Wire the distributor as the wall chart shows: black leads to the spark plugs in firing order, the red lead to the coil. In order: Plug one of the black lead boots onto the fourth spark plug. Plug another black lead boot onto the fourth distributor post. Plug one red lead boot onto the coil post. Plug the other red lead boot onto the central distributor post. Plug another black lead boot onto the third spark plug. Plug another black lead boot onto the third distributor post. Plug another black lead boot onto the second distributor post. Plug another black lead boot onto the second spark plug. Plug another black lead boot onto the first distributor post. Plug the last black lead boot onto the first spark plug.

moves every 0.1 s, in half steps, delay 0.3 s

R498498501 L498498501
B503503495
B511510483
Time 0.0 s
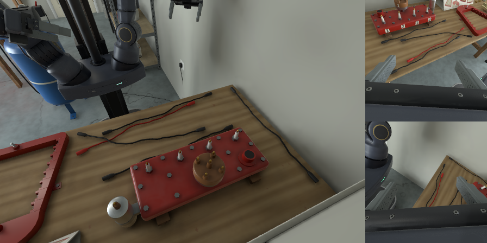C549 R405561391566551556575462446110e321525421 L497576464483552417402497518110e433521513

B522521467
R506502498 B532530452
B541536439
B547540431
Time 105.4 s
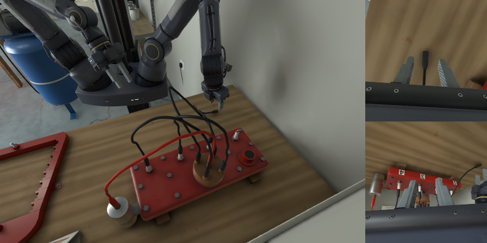C549 R445602383545582465562500578034e350523425 L534644399520596517564500424044e517536448

L499522503
L499510503
hold
L497498502
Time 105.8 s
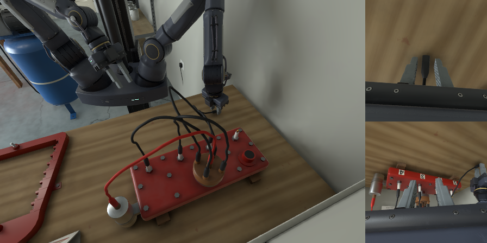C549 R445602383545582465562500578034e349523425 L535653399519597517566500425030e523541445

L497498502498500501470
hold
L498498501
hold
hold
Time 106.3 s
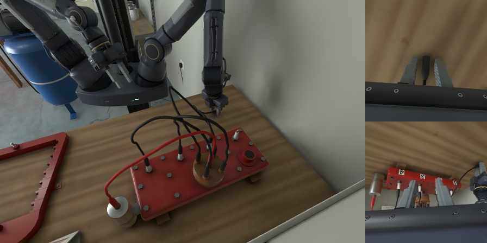C549 R445602383545582465562500578034e350523425 L535654399518597516566500424030e523541445

hold
hold
hold
hold
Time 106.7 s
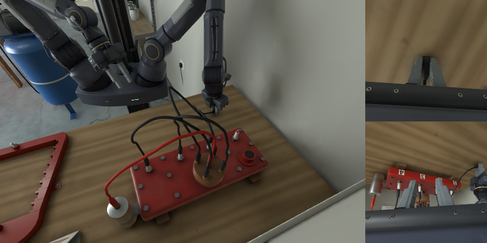C549 R445602383545582465562500578034e350523425 L535654399518597516566500424013e523541445

L498476501
L498452501498498501500
L500428493492492505500e463466535
L502418484485486514500
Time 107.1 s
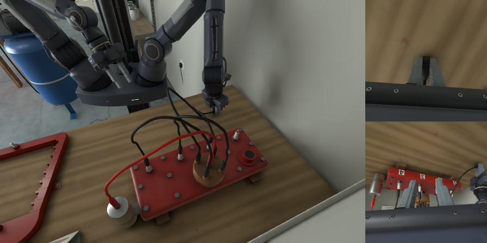C549 R445602383545582465562500578034e350523425 L535654399518597516566500424013e523541445

L507418462475480523500
L510428441465474530500
L513440428458472531500
L516446421456472531500
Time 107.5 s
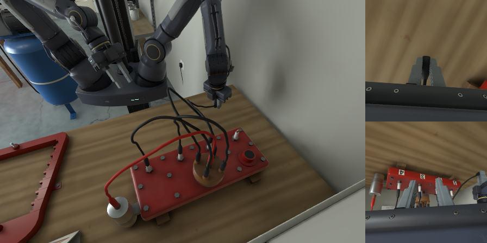C549 R445602383545582465562500578034e349523425 L535641397513599511569499428013e516535451

L517452415455472529500
L519454414453470527500
L519458419452470526500e531524518
L519458422453472523500
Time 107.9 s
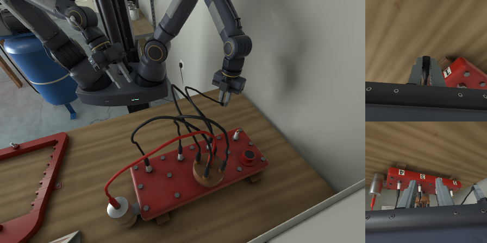C549 R445602383545582465562500578034e349523425 L538628384492599485582498442013e514534455

L518462424452474521500
L515470431456474516500
L512486440462476515500
L505500449470482509500
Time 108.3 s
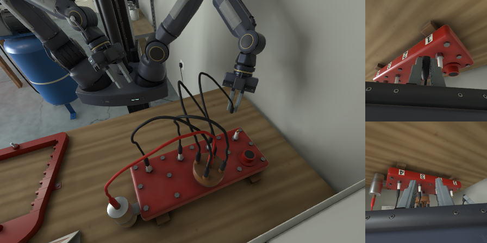C549 R445602383545582465562500578034e349523425 L543620366481585452592498461013e520538458

L500514460482490505500
L496520472491496501500
L496514486
L496504498
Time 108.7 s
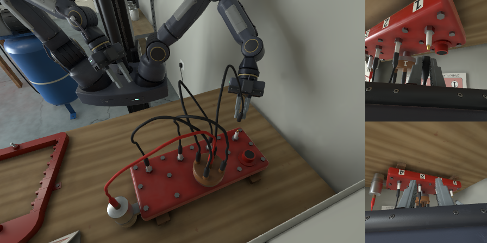C549 R445602383545582465562500578034e349523425 L546617353483567428597500477013e527545461

L497498502500500500500
hold
hold
L498506501503500501500
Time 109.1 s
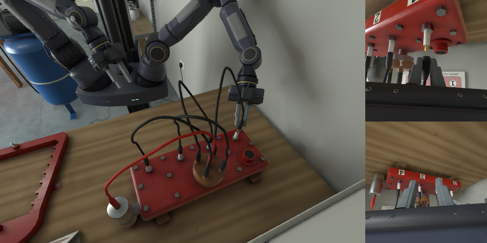C549 R445602383545582465562500578034e349523425 L545619349484564425598499479013e530548460

L497512502
L497514502
L497510502
L498510501
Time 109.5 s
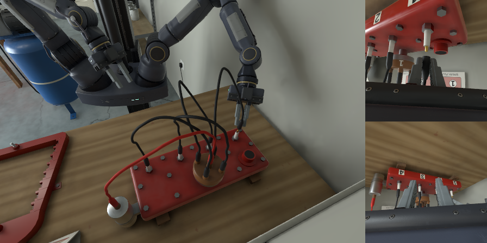C549 R445602383545582465562500578034e349523425 L545620349484565425598500479013e531548459

L498512501502500499500
L499518503
L499528503
L499534503
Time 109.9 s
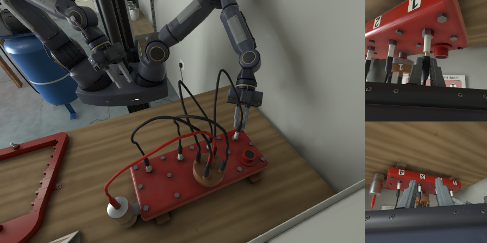C549 R445602383545582465562500578034e349523425 L545623349484565426598500479013e532550459

L499540503
L499538503
L499540503
L499542503
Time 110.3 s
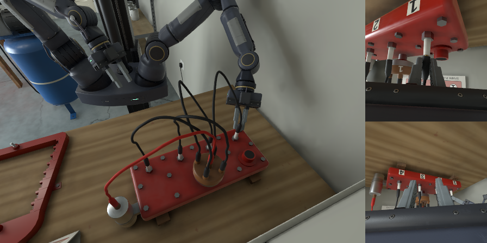C549 R445602384545582464562500578034e350523425 L545625349484564425598499479013e533552459

hold
hold
L499528503
L499514503
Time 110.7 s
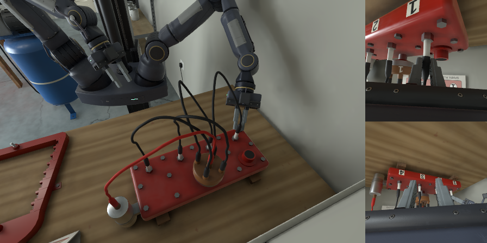C549 R444602384545582464562500578034e350523425 L545625349484563424598499479013e534553460

L499504503
L499496503
L499494503
hold
hold
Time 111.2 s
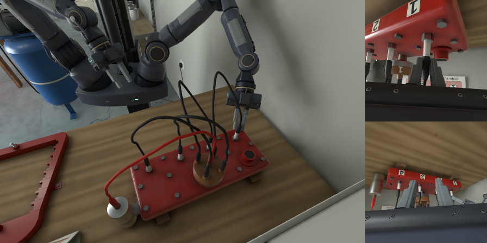C549 R445602383545582465562500578034e349523425 L545625349484564425598500479013e533552459

L498496501
L498496501500498500512
hold
hold
hold
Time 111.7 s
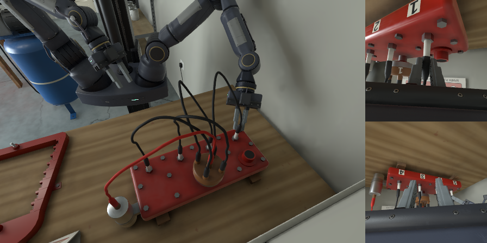C549 R445602383545582465562500578034e349523425 L545625349484566426598500478013e532550458

hold
L497500502
L498498504
L501484516
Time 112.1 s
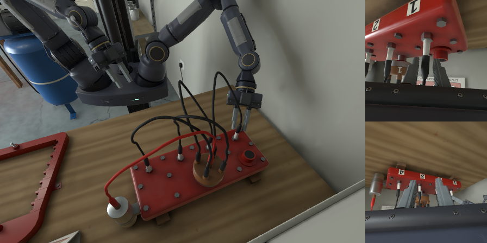C549 R445602383545582465562500578034e349523425 L545625349484566426598500479025e532550458

L506466532502498499500
L512446552507492496500
L513432568511486495509
L502424584517482496500
L488424596521482499500
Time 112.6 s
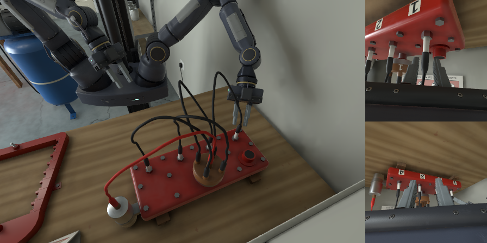C549 R445602383545582465562500578034e349523425 L547621353485567427598500481025e530548460

L471442592519488500500
L464458585513496501500e339434427
L469468570503500501500e384464441
L478468555496502500500e426484469
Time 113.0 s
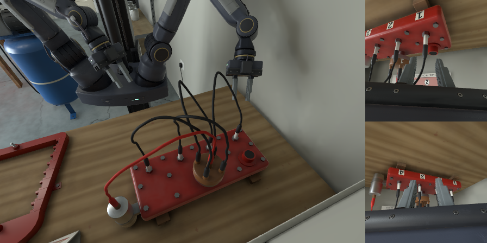C549 R445602383545582465562500578034e349523425 L546606370496575434600499493034e507530463

L490482537e460494483
hold
hold
hold
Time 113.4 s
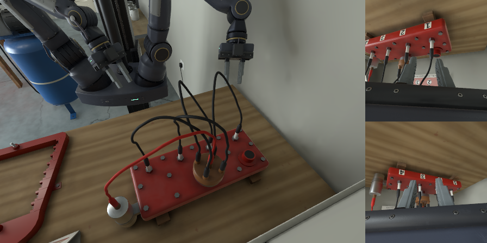C549 R445602383545582465562500578034e350523425 L541600383496577436600500493034e481520451

hold
hold
hold
hold
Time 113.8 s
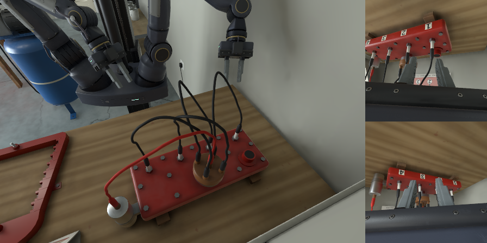C549 R445602383545582465562500578034e349523425 L541600384495577436600500493034e479520450

hold
hold
hold
hold
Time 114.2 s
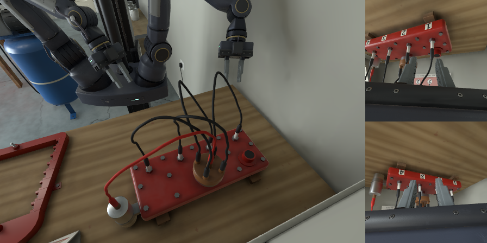C549 R445602383545582465562500578034e349523425 L541600384495577436600500493034e480520451

hold
hold
hold
hold
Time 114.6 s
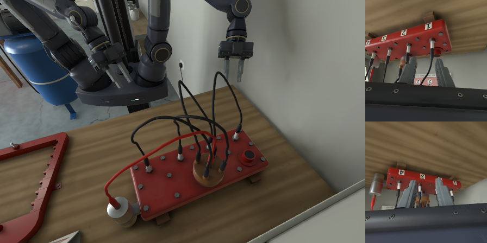C549 R445602383545582465562500578034e349523425 L541600384495577436600500493034e480520451

done
